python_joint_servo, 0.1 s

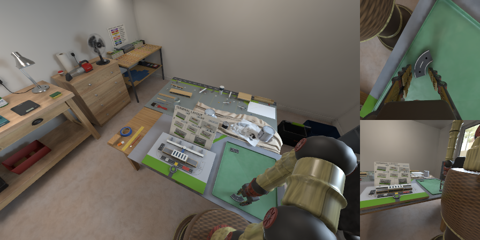R joints 36 14 59 105 4 2 -145, 305 -196 39, -1 1 -100, 96 27 0, 50. Torso joints 265. Base. Camera 55 198 1049, 67 8 -73, 12 -99 0
arm.servo_j([0.625, 0.249, 1.031, 1.827, 0.066, 0.039, -2.532])
arm.gripper.move(0.050)
torso.move(0.265)
base.move(0.000, 0.000, 0.000)

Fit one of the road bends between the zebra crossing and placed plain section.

arm.servo_j([0.624, 0.251, 1.028, 1.829, 0.061, 0.038, -2.527])
arm.gripper.move(0.028)
